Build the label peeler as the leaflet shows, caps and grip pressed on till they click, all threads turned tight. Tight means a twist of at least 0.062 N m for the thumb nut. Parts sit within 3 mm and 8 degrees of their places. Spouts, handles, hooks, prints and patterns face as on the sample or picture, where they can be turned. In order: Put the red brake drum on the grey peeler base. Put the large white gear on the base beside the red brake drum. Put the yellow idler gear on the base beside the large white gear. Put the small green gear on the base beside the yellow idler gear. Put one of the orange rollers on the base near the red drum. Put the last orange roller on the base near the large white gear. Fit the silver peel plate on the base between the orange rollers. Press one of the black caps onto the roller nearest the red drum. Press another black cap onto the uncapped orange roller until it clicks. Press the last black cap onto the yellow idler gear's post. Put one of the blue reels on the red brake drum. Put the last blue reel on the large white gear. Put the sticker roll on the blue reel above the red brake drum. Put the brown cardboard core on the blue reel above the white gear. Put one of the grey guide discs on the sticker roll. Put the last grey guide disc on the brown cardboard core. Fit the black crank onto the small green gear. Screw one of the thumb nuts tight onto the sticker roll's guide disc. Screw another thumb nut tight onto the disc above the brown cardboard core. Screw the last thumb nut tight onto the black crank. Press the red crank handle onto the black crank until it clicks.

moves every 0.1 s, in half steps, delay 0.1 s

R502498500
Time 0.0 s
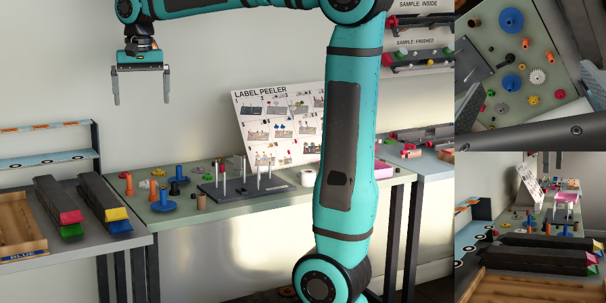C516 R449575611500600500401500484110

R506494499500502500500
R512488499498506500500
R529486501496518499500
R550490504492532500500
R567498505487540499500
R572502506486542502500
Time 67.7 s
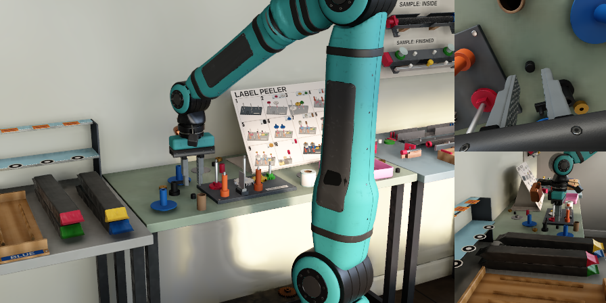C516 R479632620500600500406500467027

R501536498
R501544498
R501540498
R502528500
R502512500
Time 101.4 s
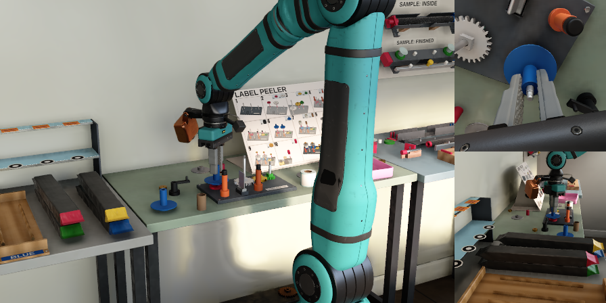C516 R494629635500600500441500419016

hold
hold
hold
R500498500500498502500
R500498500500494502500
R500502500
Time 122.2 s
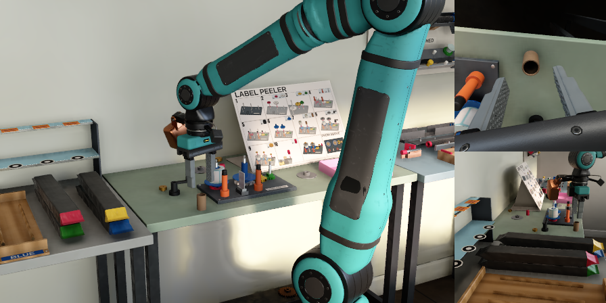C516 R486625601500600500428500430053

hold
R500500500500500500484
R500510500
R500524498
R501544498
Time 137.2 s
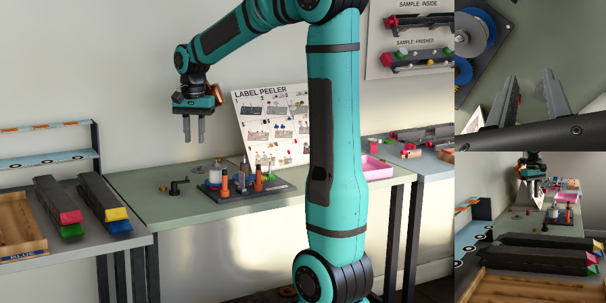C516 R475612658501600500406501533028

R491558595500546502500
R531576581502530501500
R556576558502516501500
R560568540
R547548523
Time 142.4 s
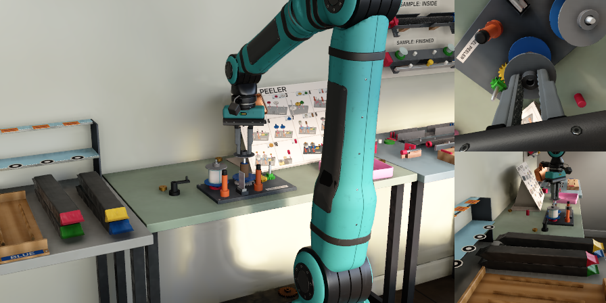C516 R514619644500600500401500510018

R500524498
R500516498
hold
hold
hold
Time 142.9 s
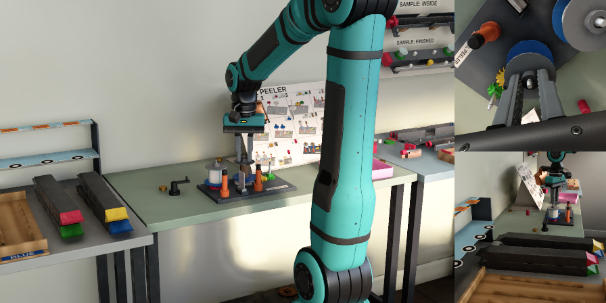C516 R514623644500600500401501510018

R500498498500500500510
hold
hold
R502498500
R502496500
R502484500
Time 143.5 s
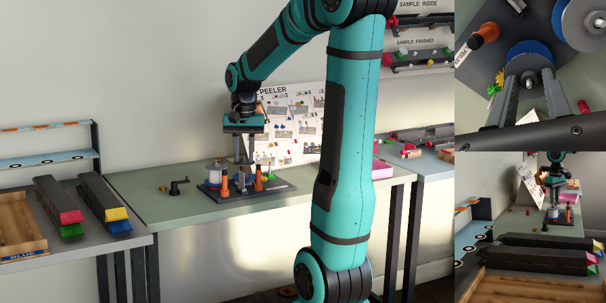C516 R514623644501600500401501510028

R495468497502502500500
R473448490504514501500
R444440481508532500500
R410456470512552497500
R385482461515566494500
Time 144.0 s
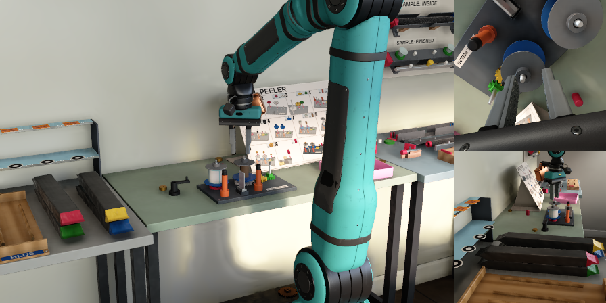C516 R508615642501600503402500521028

R369508457516576492500
R364520454516578492500
R366526454516580490500
R370528453514578488500
R384526458512572489500
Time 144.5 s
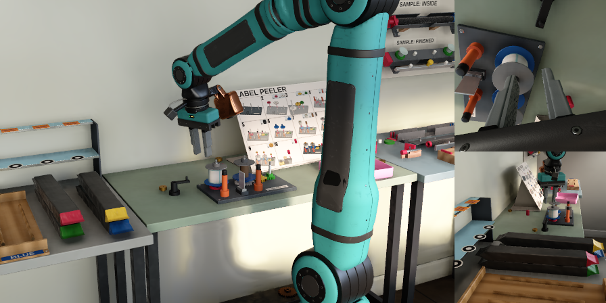C516 R483616634511599511425501567028

R402526463508562490500
R433524474504546493500
R461520483502530493500
R483512492
hold
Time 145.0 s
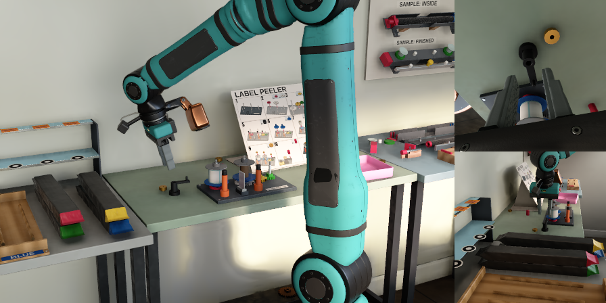C516 R463622627524597511461500592028

hold
hold
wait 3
R504498499
hold
hold
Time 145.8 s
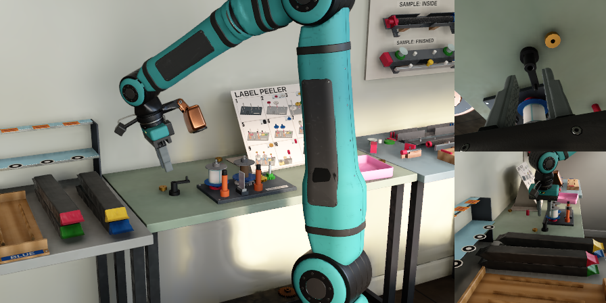C516 R462623627525596510462500593028

hold
R504506499500500502503
R506518500
R513538503
R516552504500498500500
R518558506
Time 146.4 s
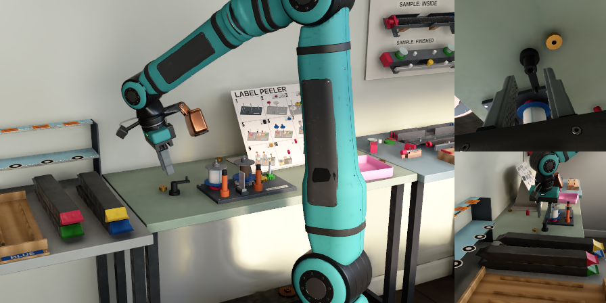C516 R463628627524597510462500593031

R516552504
R513538503
R509526502
R506512500
hold
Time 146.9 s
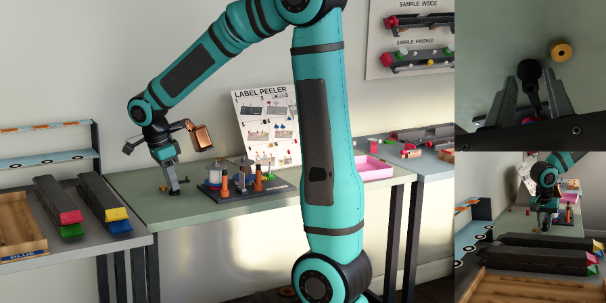C516 R466638628524597510462500592031

hold
hold
R501498498500500500469
hold
hold
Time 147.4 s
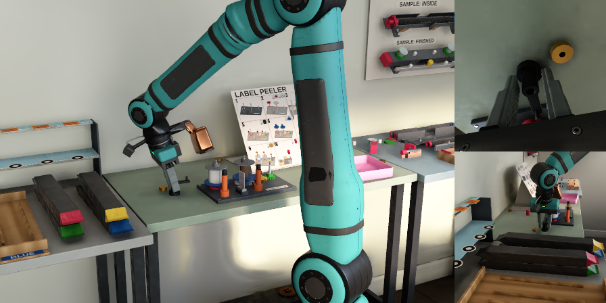C516 R466638628524596510462500592016

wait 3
R502490500
R502476500
R504446501
R507412502
R522388507
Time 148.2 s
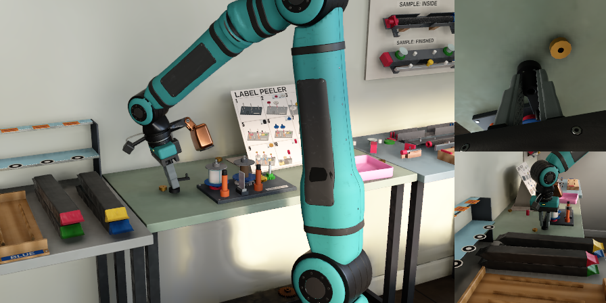C516 R466633628524596510462500592016

R549378514500498500500
R581394527
R611424540500496500500
R632460547500496500500
R641486550500494498500
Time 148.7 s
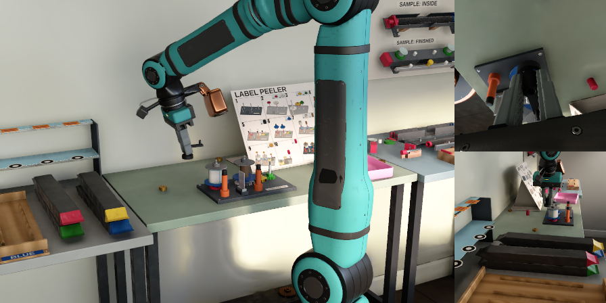C516 R481611634523597510460500592016

R645500551501494498500
R645506551501494498500
R645508551
R645514551501496498500
R634524548501496498500
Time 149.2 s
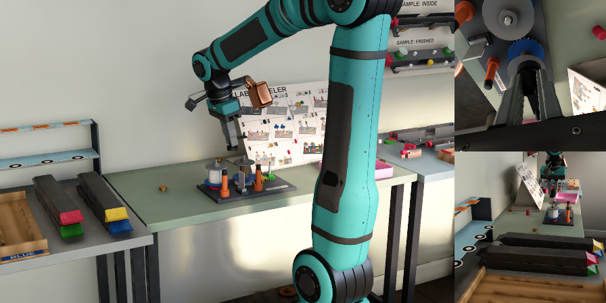C516 R509611644523597511457500590016

R616536540501496498500
R584542530502496500500
R550540518
R525532508
hold
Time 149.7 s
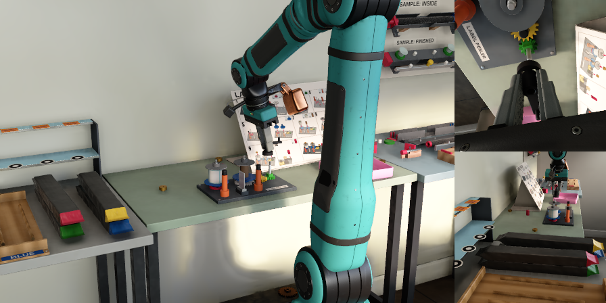C516 R532618653522597511454500589016

hold
hold
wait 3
R498498499
hold
hold
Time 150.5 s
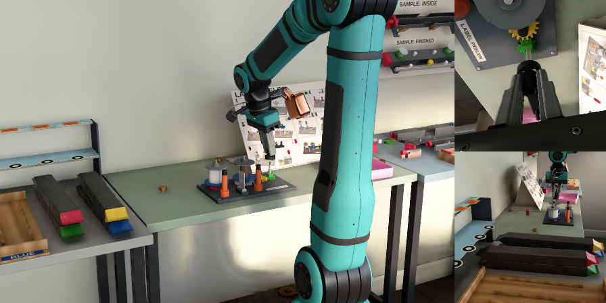C516 R533621653523597512454500589016

hold
R502506500
R502514500
R502520500
R502524500
R502530500
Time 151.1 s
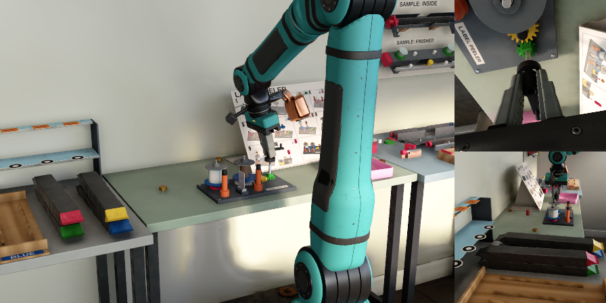C516 R533623653523597512454500589016

R500536500500498500500
R500538498
R500536498
R501532498
R501524498
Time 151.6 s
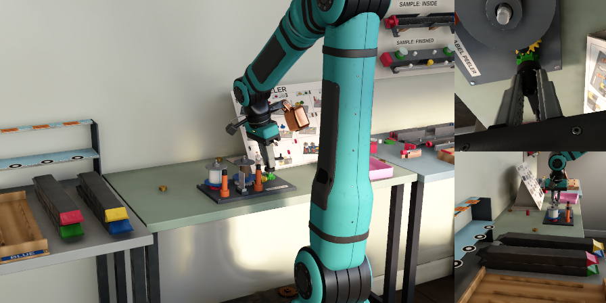C516 R533631653523597512453500588016

hold
R500504500
hold
hold
R501498498500500500518
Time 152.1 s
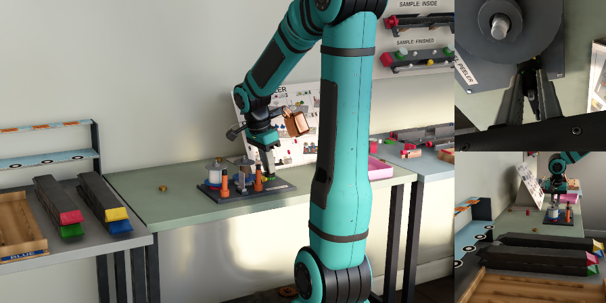C516 R533634653523597512453500588016

hold
hold
hold
R500492500
R500480500
R498454499
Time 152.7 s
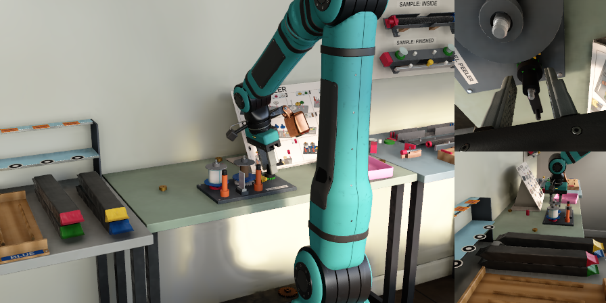C516 R533633653523597512453500588034

R493426496500496500500
R469406491499486502500
R436406485497468505500
R402426480494452508500
R378458474492438510500
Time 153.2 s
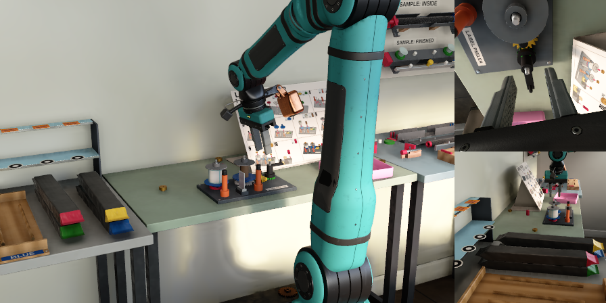C516 R523616651519597514440500580034

R364488469490432509500
R360506468488428509500
R357512467488428509500
R359514464486428510500
R358516462486428508500
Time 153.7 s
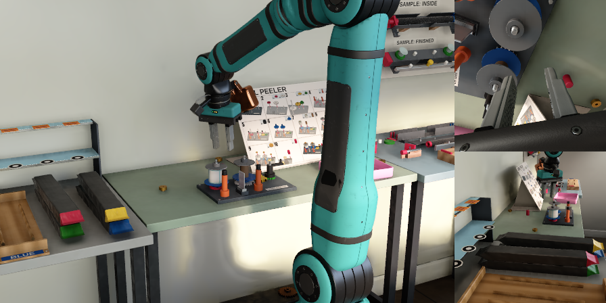C516 R493616644506599512408501538034

R359516464485428506500
R363524465486430503500
R367534466486432502500
R387550469488442501500
R415562476490456501500
